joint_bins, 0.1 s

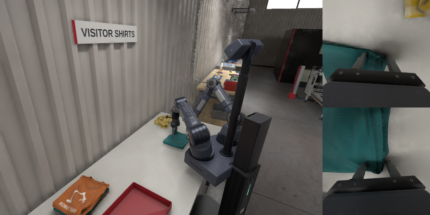R joints -2 56 0 110 -39 18 13, 421 -119 18, 0 15 -99, 43 -89 -14, 59. L joints -25 87 -4 46 -17 66 61, 556 -56 18, -12 9 -99, 43 -89 -13, 59. Torso joints 590. Base. Camera -518 937 889, 73 -56 -39, -59 -81 4

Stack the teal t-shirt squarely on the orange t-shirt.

127 128 128 128 128 128 129 126 128 127 128 129 128 128 128 126 128 128 128 128
